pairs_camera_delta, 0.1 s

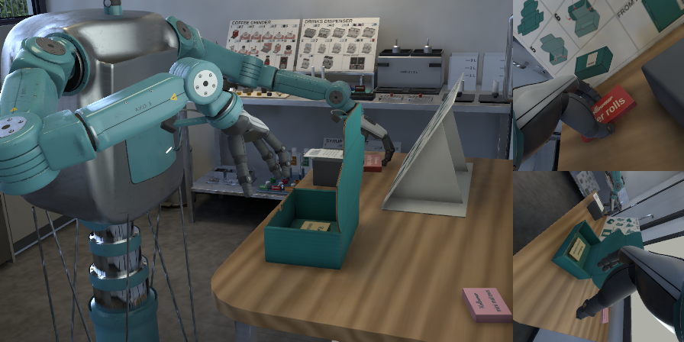R 14 16 1034, 33 94 11, 54 -28 79, 92, tips 15 -7 125, 21 100 126, 4 100 125. L 343 -30 1738, 4 95 31, -98 -3 21, 48, tips 15 -14 125, 21 -78 125, 4 -77 125. Base. Camera 539, -5 -95 -31

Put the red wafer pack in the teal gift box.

R: grip=-1 thumb thumb_x=+0 thumb_y=+0 thumb_z=+0 index index_x=+0 index_y=+0 index_z=+0 middle middle_x=+0 middle_y=+0 middle_z=+0 | L: position x=+0 y=+0 z=+0 grip=-18 thumb thumb_x=+0 thumb_y=-14 thumb_z=-2 index index_x=+0 index_y=+8 index_z=-1 middle middle_x=+0 middle_y=+3 middle_z=+0 | base forward=+0 left=+0 turn_left=+0.0
